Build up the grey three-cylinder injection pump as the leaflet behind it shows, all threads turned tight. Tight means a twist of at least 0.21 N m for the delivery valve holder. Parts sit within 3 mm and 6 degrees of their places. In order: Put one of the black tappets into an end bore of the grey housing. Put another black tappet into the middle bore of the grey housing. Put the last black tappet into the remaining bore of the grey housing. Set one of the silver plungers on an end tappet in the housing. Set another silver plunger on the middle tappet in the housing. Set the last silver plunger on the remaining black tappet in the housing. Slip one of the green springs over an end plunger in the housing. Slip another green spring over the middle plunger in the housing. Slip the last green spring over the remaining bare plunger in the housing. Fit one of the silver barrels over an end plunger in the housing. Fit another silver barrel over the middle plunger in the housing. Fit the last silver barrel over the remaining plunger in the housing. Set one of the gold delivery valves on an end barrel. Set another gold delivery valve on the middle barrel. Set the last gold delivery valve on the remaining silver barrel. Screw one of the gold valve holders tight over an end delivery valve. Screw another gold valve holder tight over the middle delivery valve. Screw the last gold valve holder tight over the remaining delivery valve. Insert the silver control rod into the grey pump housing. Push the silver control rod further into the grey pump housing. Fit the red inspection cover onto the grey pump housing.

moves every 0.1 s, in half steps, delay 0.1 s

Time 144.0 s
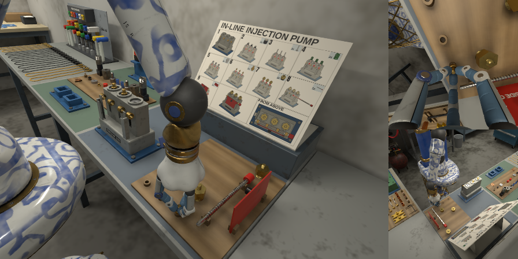C533 R499601325500600500600500495005t500489647i510507647m493504646e454471337

hold
hold
R500486500
R500474500
R500480500
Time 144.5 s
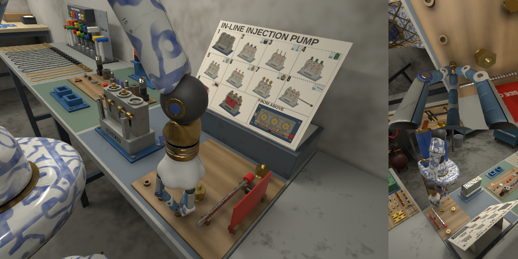C533 R499599325500600500600500495005t500489647i510507647m493504646e453471337

hold
Ri493493496
hold
R497494501
R493468510
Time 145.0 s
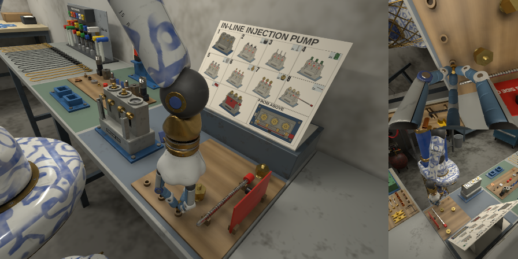C533 R499597325500600500600500495005t500489648i510507647m493504646e451470337

R486438525
R472430548
R462436568t500508496i492491495m505497497
R459440577i491491494m506496496
R459440577t500509495
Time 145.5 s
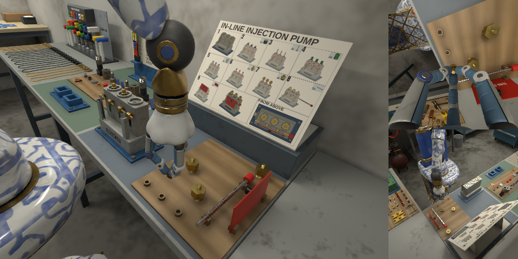C533 R492581337501600500600499495005t500489647i510507648m493504646e435463335

R457438577i491491494
R457438579
R456442581
R457448585
R454458588
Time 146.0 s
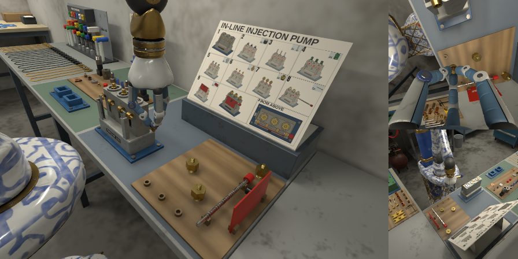C533 R480565359501600500600499495004t500489647i510507647m494504646e420458326

R453468590
R450478593i491490494m505498498
R451488591
R460496575
R473500554
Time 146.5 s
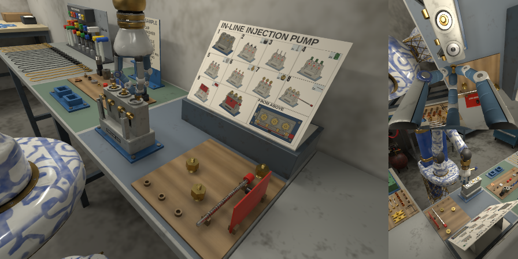C533 R467558383500600499600500495004t500489647i510507648m494503646e418458329

R484500531t500507497i492491495m503500499
R495500511i493492495m502500499
hold
Rm502500499
hold
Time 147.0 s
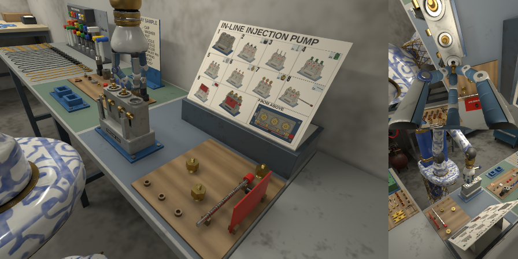C533 R464558389500600500600500495005t500489647i511507648m494503646e418459332

hold
hold
R501514498
R503528497
R503532497
R503528499
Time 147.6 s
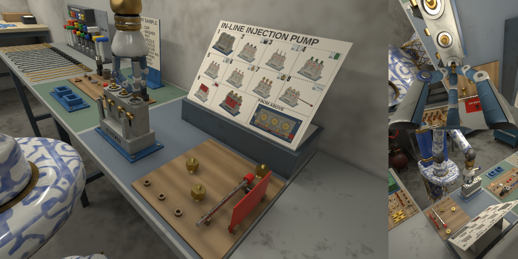C533 R464562389500600500600500495005t500489647i511507648m494504646e419459333

R500518500
hold
hold
Rt500505497i494493496
Rt500502499i498498499m501500500
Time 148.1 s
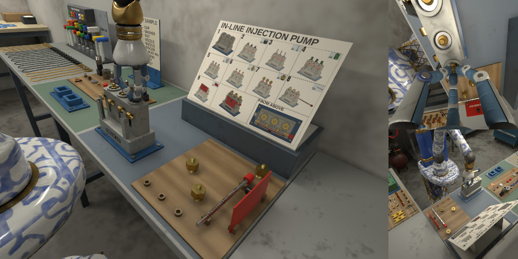C533 R464566389500600500600500495005t500489647i511507648m494504646e419459336

Rt500499500i501500500m499500500
Rt500499500i501500500m499501500
Rt500498500i502501500m498501500
Rt500498500m497502500
Rt500495500i504502499m495503500
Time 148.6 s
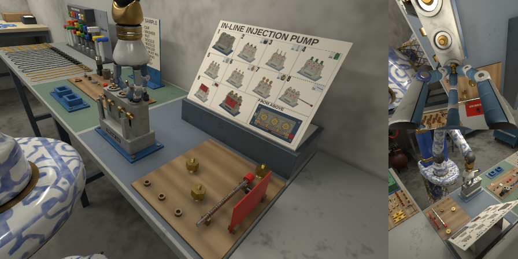C533 R464566389500600500600500495008t500487647i512508648m492504646e419459335

Rt500497499i502501499m495503500
Ri501500499
hold
Rm499501501
Ri500499500
hold
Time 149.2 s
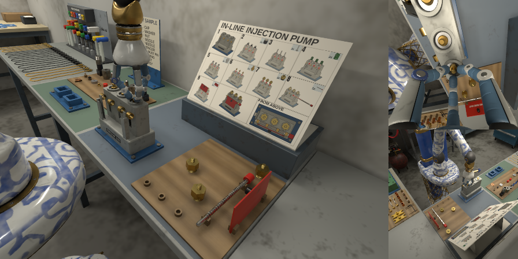C533 R464566389500600500600500495017t500483646i515508647m486508647e419459336

hold
R511470493500492500500
R524446482500482500500t500497501i502502500m497502500
R548462467500462500500t500492501i507505500m492504500
R570494457498444499500t500488500i510506500m489506500
R578524453498436499500
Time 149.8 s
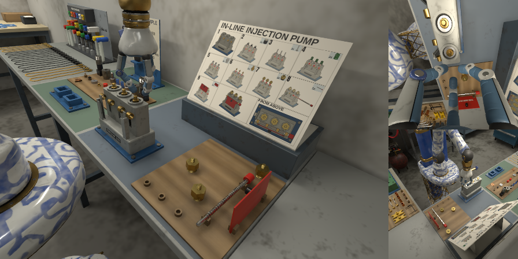C533 R472558384500600501599500517027t500478647i518511647m482511647e419459332

R573544454498432499500
R566558458498432499500
R562566463500434500500
R559568464501436498500
R557570463501436498500
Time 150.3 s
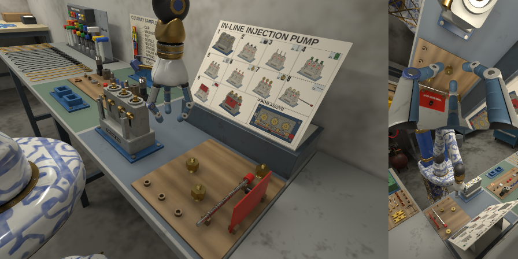C533 R491573372499600500570501572042t500471646i525514647m475514647e430463341

R557570465501436498500
R554566467499438497500
R542554471499450497500
R531538480501464498500e537522507
R516520490501482498500
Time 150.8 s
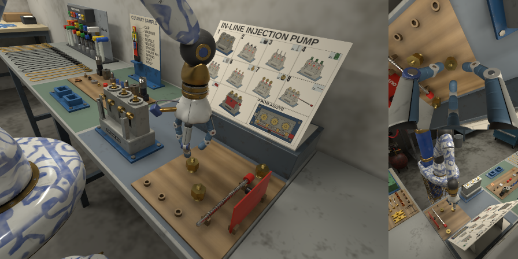C533 R505590363500600500524500597042t500471646i525514647m475515647e448471345

R505506497500494500500
R503500499500498500500
hold
hold
hold
hold
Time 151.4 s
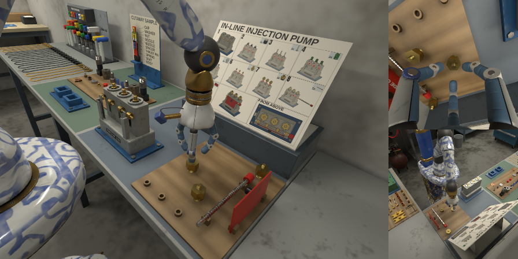C533 R507592362500600500518500598042t500471646i525514647m475515647e450472346

R497520501
R497540501500502500500
R500544500
R500538500
R500522500
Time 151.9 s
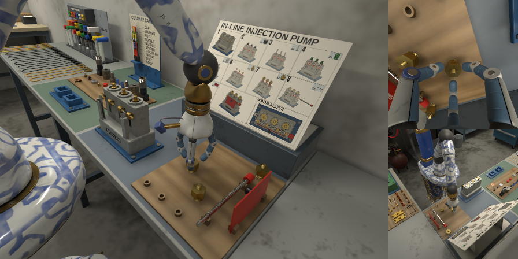C533 R507600362500600500519500598042t500471646i525514647m475515647e454475348

hold
R500500500
Rt500502500i497498500m503498500
Rt500505500i496497500m505497500
Ri496497500m505497500
Rt500505500i495497500m505497500
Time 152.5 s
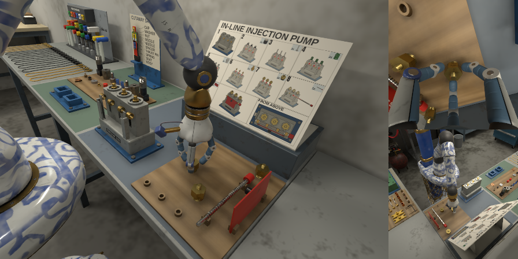C533 R507602363500600500519500598037t500473646i523513647m477513647e455477349

Rt500505500i496498500
Rt500502499i496498498m504498498
Rt500508496i489494494m512493494
Rt500513494i483490490m518490490
Ri483490491
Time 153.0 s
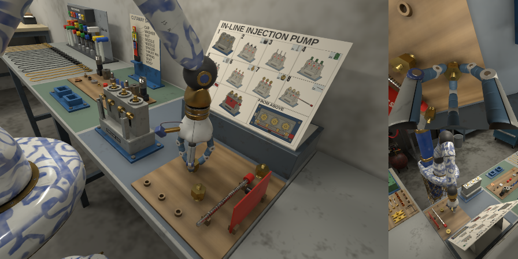C533 R507602363500600500519500598028t500477646i519511646m482510646e455477349

Rt500514494i482490491m518490490
Ri482490490
hold
hold
R494464505500490500500
R486428510500476500500
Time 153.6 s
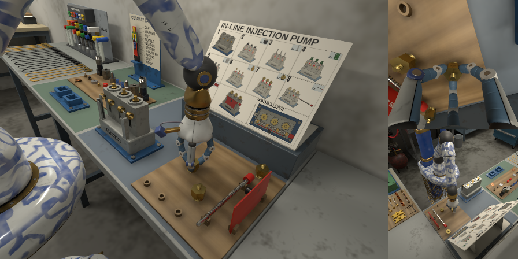C533 R506601363500600500518500598026t500478646i518510646m482510646e455477349

R471412520500454500500
R459410529500434500500t500516493i480488489m521489488
R454406534498424499500t500518491i478486487m523487486
R454408534498422499500t500520490i475485485m525486484
R454410534499422502500
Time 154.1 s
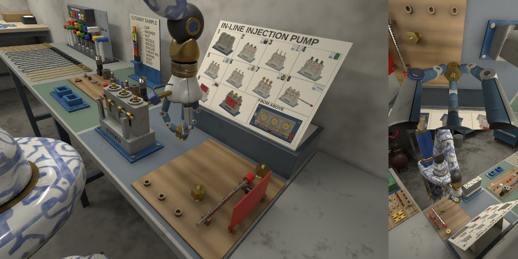C533 R497576370501600500464500593026t500478646i518510646m483510646e440466340

R453412538499420502500t500519490i476486485
R447418542500418500500
R437428547499414502500
R428446555499414502500
R422464562499414502500t500519490i475485484m525485484
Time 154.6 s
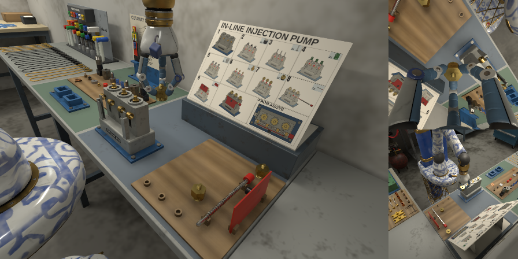C533 R482555381500600500408500540026t500479645i518510646m483510646e426460332

R420480563500418500500
R417492564500420500500
R415498564499422502500
R414502567499422502500
R417506564500422500500
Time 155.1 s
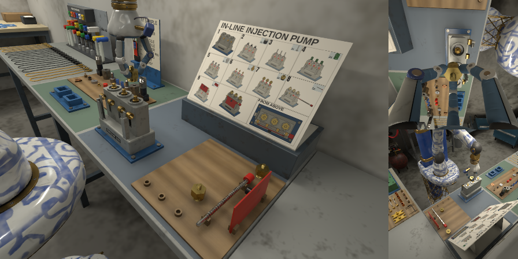C533 R459551398500600500407500463026t500479645i518510646m483510646e420459332

R423510560500426500500
R442518545499440502500
R466524527501460503500
R486518510502480501500
R495506503
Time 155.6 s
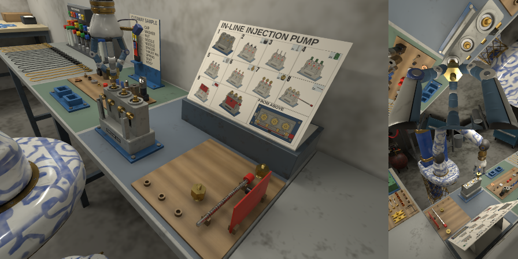C533 R443556410500600500440500420026t500479645i518510646m483510646e421460338

hold
hold
hold
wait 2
R500518500
R499534497
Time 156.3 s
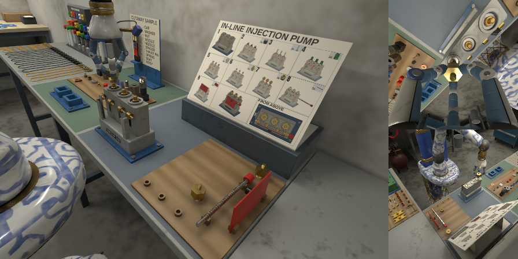C533 R443556410500600500440500420026t500479645i518510646m483510646e421460339

R499532497499498502500
R500522500
R500510500
hold
hold
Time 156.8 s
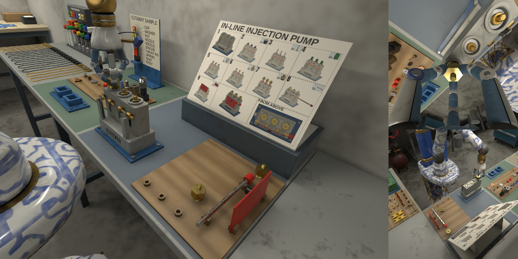C533 R442563410500600500441500419026t500479645i518510646m483510646e423461341

R500500500500546500500t500518491i477485485m524486485
R500500500500592500500t500516492i479486487m522488487
R500500500502606501500t500515494i481488489m520489489
R500500500502606501500t500514494i482489490m518489490
R501500498500608500500m517489490
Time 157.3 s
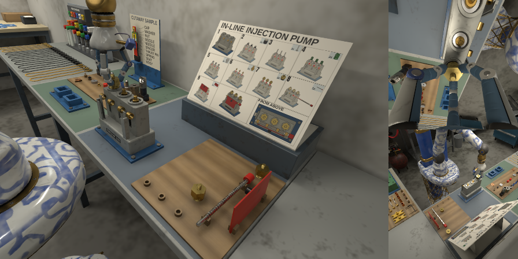C533 R442563410500600500408500461026t500478645i519510646m483510646e422461341

R501502498500608500500t500513494i483490491m516490491
R501502498500606500500i484491492
R501500498500606500500t500512495i485491492m515491492
R501500498500606500500
R501502498502608501500
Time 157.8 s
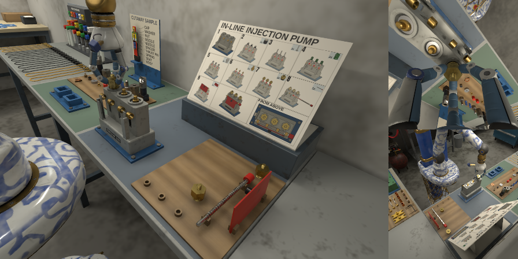C533 R442563411500600500419500558026t500478646i518510646m482510646e421461342

R499502497502608501500
R499500497501608503500
R499500497501606503500
R499502497500606500500
R499502497500608500500
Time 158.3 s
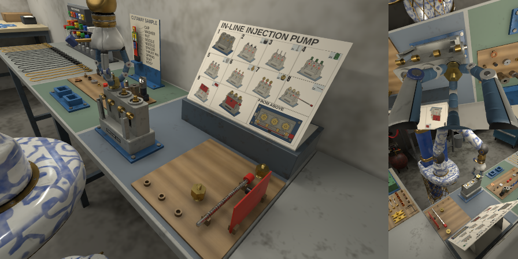C533 R443563410500600500508500600027t500478645i518510646m482510646e419461342

R498500499500608500500
R498500499502606501500
R498502499502608501500e488500505
R498502499501606503500
R498500499501606503500
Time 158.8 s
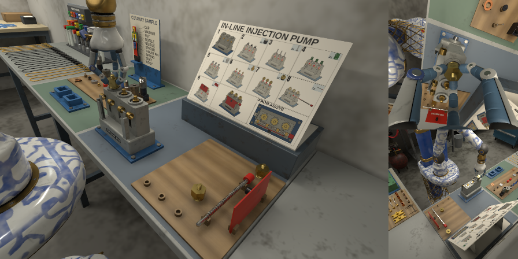C533 R443563410500600500589500545027t500478645i519510646m482511646e417461343

R498500499500608500500
R497502501500608500500
R497502501500608500500
R497500501500606500500
R497502501502606501500
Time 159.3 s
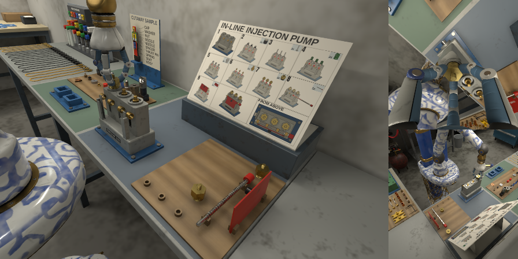C533 R443563410500600500585500447027t500478645i519510646m483511646e416461344

R498502499502608501500
R500500500500606500500
R499502502500600500500t500509496i487493494m510492494
R500502500500564500500t500503499i496498499m504497499
R500502500500522500500t500499500i501500500m499500500
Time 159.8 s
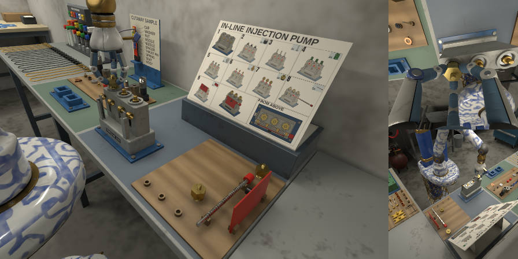C533 R442563410500600500502500400027t500478645i519510646m483511646e414461344

Rt500499500i501501500m499501500
Rt500498500i501501500m498501500
Rt500498500i501501500m498501500
R500500500t500497500i503502500m497502500
Rt500498500
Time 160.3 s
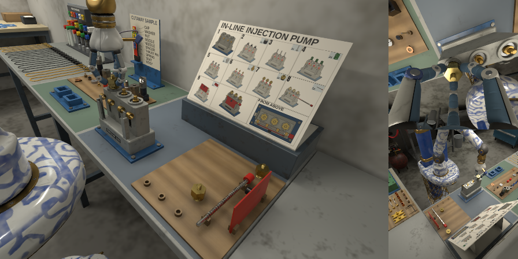C533 R442564410500600500492500400032t500475646i522511646m481512646e414461344

Rt500498500i502502500m496502500
R500500500500484500500
R500498500500442500500t500498500i501501500
R500498500500408500500i501501500m498500500
R500498500500394500500
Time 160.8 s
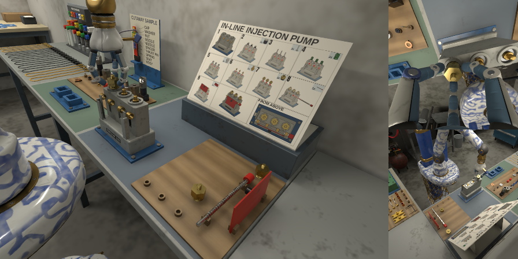C533 R442563410500600500512500401040t500472646i524514646m476515646e415461344

R500500500500394500500
R500500500500394500500
R500498500498394499500
R502498501498394499500
R500500500500394500500
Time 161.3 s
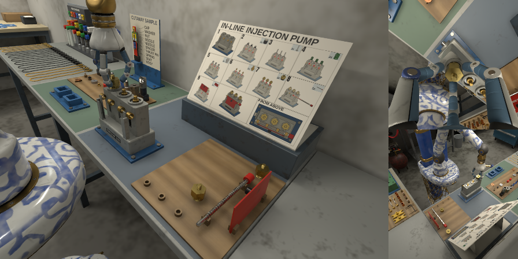C533 R442563410500600500591500458042t500471646i525514646m475514646e416461344

R501500498500394500500
R501500498500394500500
R500500500500396500500
R500498500500394500500
R500498500498394499500
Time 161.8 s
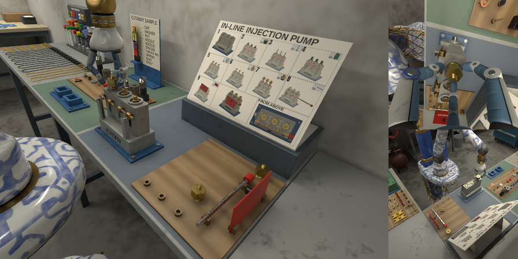C533 R442563410500600500584500554042t500471646i525514646m475514646e418461343

R500500500498394499500
R500500500500394500500
R502500501500394500500
R500500500500394500500
R500500500498394499500
